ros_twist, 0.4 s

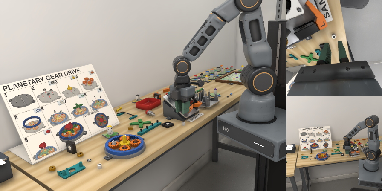R 322 -153 74, 0 -1 -100, -25 97 -1, 23. Base. Camera 951 747 482, -43 -86 -29, -88 46 -7

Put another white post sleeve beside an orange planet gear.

twist: {linear: {x: -0.003, y: -0.003, z: -0.076}, angular: {x: 0.00, y: 0.00, z: 0.00}}
gripper: {position: 0.023}
cmd_vel: {linear: {x: 0.000, y: 0.000}, angular: {z: 0.000}}
